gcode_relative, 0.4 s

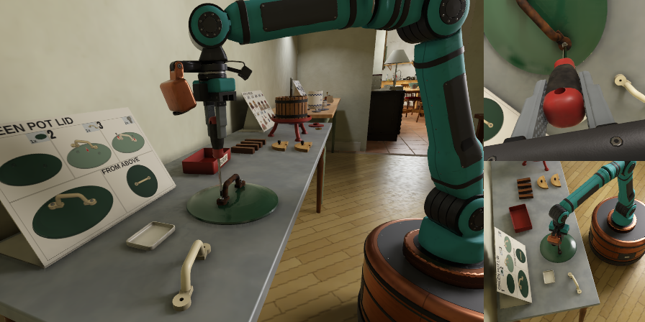R 807 -80 212, 0 0 -100, -38 93 0, 31. Camera 924 527 319, -27 -92 -28, -96 29 -5

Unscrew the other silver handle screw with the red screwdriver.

G91 G1 X-0.1 Y2.6 Z0.0 A0.2 B0.2 C-46.7 S21.6
